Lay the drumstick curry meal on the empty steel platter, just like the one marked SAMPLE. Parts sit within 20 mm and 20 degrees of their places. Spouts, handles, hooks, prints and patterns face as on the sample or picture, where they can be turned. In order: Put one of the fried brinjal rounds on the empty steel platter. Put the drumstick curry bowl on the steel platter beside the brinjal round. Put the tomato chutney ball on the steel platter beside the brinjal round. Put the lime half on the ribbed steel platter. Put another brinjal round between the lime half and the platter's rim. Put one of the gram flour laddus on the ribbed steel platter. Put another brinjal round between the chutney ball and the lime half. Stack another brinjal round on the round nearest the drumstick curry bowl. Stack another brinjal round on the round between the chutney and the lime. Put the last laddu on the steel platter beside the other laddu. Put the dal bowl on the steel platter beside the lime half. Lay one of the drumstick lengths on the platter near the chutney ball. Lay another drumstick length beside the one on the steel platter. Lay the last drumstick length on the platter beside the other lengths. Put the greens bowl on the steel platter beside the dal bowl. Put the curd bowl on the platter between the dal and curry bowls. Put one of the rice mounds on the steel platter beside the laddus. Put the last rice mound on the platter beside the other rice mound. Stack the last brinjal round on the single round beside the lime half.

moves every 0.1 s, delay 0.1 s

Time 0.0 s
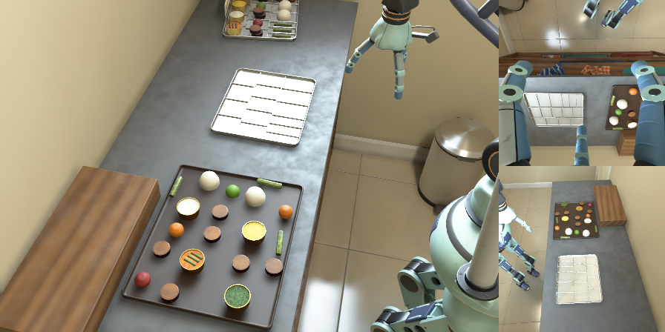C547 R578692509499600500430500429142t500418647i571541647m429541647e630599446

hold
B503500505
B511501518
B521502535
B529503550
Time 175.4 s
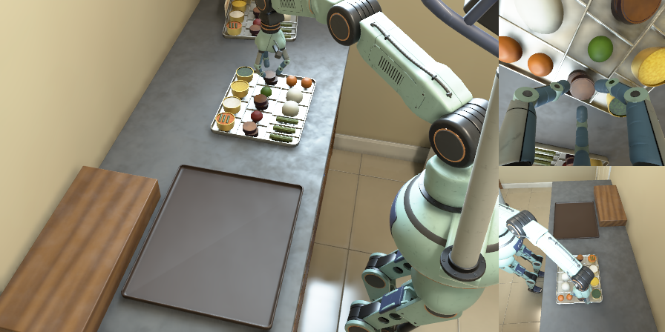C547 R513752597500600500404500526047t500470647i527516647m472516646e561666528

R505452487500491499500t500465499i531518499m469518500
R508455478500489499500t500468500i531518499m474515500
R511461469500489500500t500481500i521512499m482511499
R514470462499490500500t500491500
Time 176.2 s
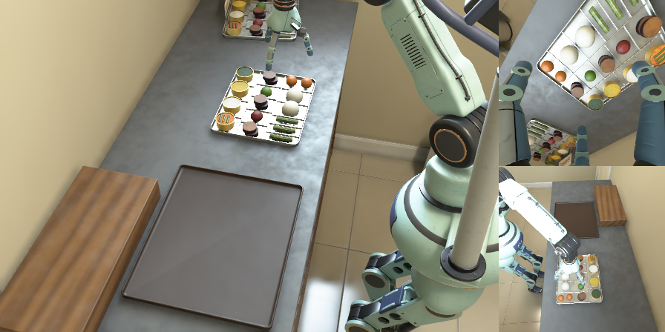C547 R523722570500600500400500497142t500417647i571541647m429541647e572624504

R518500451499489500500
R518500451499490500500
R517500453499491499500
R514500462499494499500
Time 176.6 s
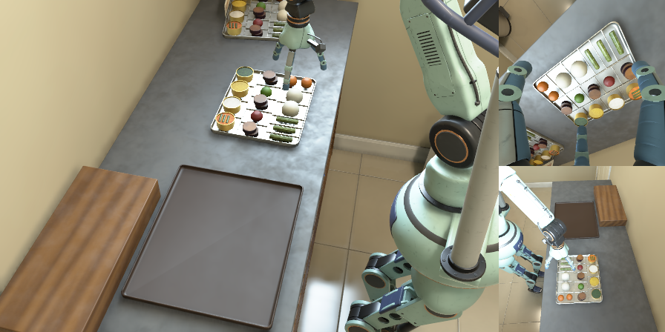C547 R530722552500600500402500483142t500418646i571541647m429541647e577615493

R510500473500497500500
R505500486
R502500496
R500500500499500499500
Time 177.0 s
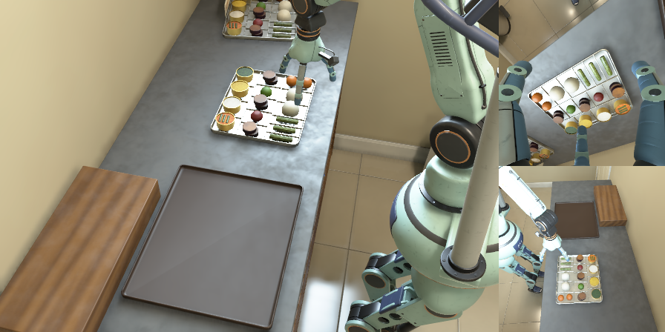C547 R535722539500600501403500477142t500418646i571541647m429541647e582609485

hold
hold
hold
hold
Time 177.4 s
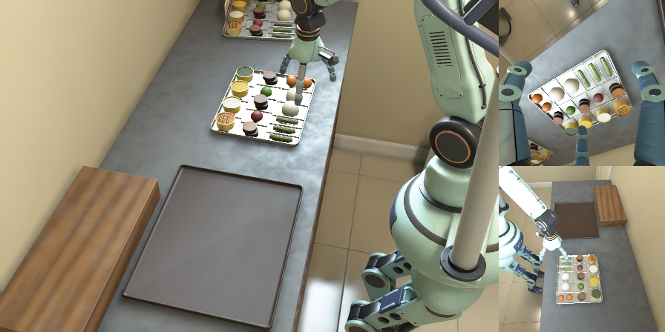C547 R535722539501600500403501477142t500418646i571541647m429541647e581610485

hold
hold
hold
hold
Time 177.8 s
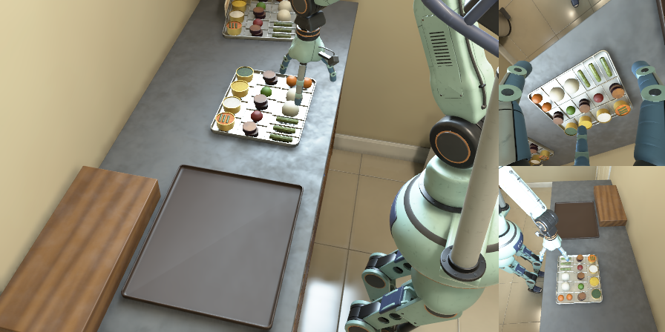C547 R535722539501600500403501477142t500418646i571541647m429541647e581610485

hold
hold
hold
hold
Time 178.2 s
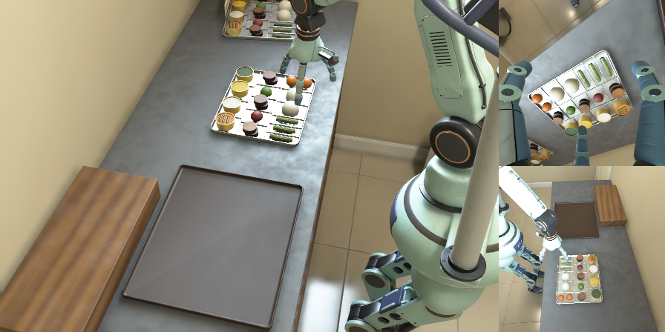C547 R535722539501600500403501477142t500418646i571541647m429541647e581610485

done
